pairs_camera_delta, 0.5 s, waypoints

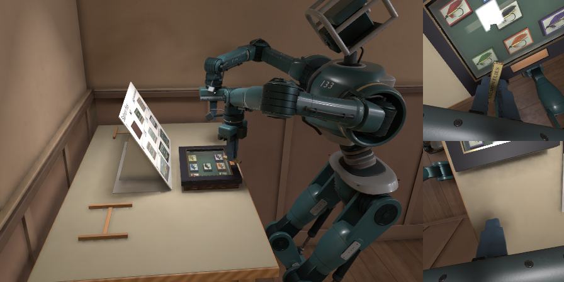R 7 -101 1526, -1 92 40, -99 3 -11, 0. L 70 51 1275, -1 92 39, 58 -31 75, 14. Base. Camera 648, 2 -92 -40

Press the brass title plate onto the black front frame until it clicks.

R: position x=+0 y=+0 z=+0 rotation rx=+0.3 ry=-0.1 rz=+0.0 grip=+1 | L: position x=+2 y=-14 z=+48 rotation rx=-0.2 ry=+31.6 rz=+13.6 grip=-14 | base forward=+0 left=+0 turn_left=+0.0
